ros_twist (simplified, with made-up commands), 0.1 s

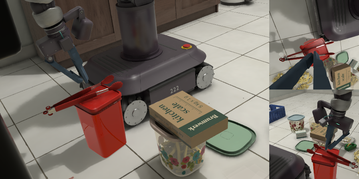R 378 204 291, -22 1 -98, -97 6 22, 1. Camera 682 1048 729, -44 -75 -50, -81 57 -13

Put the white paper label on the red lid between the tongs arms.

twist: {linear: {x: -0.026, y: 0.006, z: -0.007}, angular: {x: 0.00, y: 0.00, z: 0.00}}
gripper: {position: 0.000}
